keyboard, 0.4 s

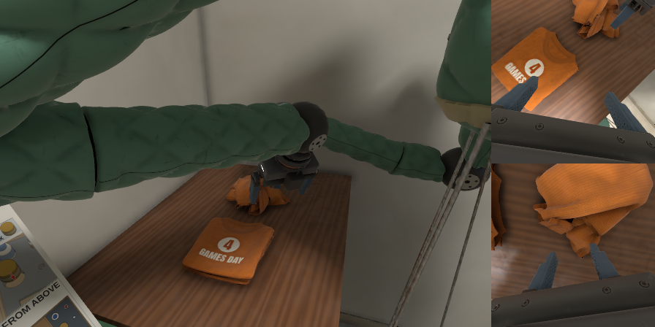R 85 409 854, -8 100 0, 1 0 100, 54. L 63 317 592, -15 87 48, 95 0 30, 110. Base. Camera 501, -1 38 93, 100 4 0

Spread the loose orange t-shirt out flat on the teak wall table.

R> d1 f1 w1 L> d1 w1
